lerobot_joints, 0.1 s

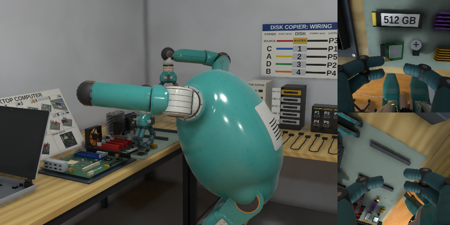R joints 111 110 -65 123 -67 96 17, 379 -364 180, 0 0 -100, -91 -43 0, 30, tips 0 -24 130, 12 23 131, -12 23 131. L joints 116 44 -80 132 -88 87 16, 316 40 35, 0 6 -100, -11 -99 -6, 28, tips 0 23 130, 12 -22 131, -12 -22 131. Torso joints 377. Base. Camera -416 1470 500, 39 -90 -19, -92 -40 -1
{"right_j1.pos": 110.6, "right_j2.pos": 110.5, "right_j3.pos": -64.8, "right_j4.pos": 123.3, "right_j5.pos": -66.8, "right_j6.pos": 96.4, "right_j7.pos": 16.6, "right_grip.pos": 24, "right_thumb_x.pos": 0.0, "right_thumb_y.pos": -24.1, "right_thumb_z.pos": 129.6, "right_index_x.pos": 11.5, "right_index_y.pos": 22.9, "right_index_z.pos": 130.7, "right_middle_x.pos": -11.5, "right_middle_y.pos": 23.5, "right_middle_z.pos": 130.6, "left_j1.pos": 116.1, "left_j2.pos": 44.4, "left_j3.pos": -79.7, "left_j4.pos": 131.8, "left_j5.pos": -87.8, "left_j6.pos": 86.7, "left_j7.pos": 16.3, "left_grip.pos": 22, "left_thumb_x.pos": 0.0, "left_thumb_y.pos": 23.5, "left_thumb_z.pos": 129.6, "left_index_x.pos": 11.5, "left_index_y.pos": -22.0, "left_index_z.pos": 130.6, "left_middle_x.pos": -11.5, "left_middle_y.pos": -21.8, "left_middle_z.pos": 130.5, "t1.pos": 377.0, "forward.pos": 0.0, "left.pos": 0.0, "turn_left.pos": 0.0}

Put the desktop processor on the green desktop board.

{"right_j1.pos": 110.6, "right_j2.pos": 110.5, "right_j3.pos": -64.8, "right_j4.pos": 123.3, "right_j5.pos": -66.8, "right_j6.pos": 96.4, "right_j7.pos": 16.6, "right_grip.pos": 24, "right_thumb_x.pos": 0.0, "right_thumb_y.pos": -24.7, "right_thumb_z.pos": 129.4, "right_index_x.pos": 11.5, "right_index_y.pos": 23.0, "right_index_z.pos": 130.4, "right_middle_x.pos": -11.5, "right_middle_y.pos": 24.1, "right_middle_z.pos": 130.7, "left_j1.pos": 115.6, "left_j2.pos": 44.6, "left_j3.pos": -80.0, "left_j4.pos": 131.1, "left_j5.pos": -88.4, "left_j6.pos": 86.6, "left_j7.pos": 15.3, "left_grip.pos": 22, "left_thumb_x.pos": 0.0, "left_thumb_y.pos": 22.8, "left_thumb_z.pos": 129.9, "left_index_x.pos": 11.5, "left_index_y.pos": -21.2, "left_index_z.pos": 130.5, "left_middle_x.pos": -11.5, "left_middle_y.pos": -21.2, "left_middle_z.pos": 130.7, "t1.pos": 377.0, "forward.pos": 0.2, "left.pos": 0.0, "turn_left.pos": 0.0}
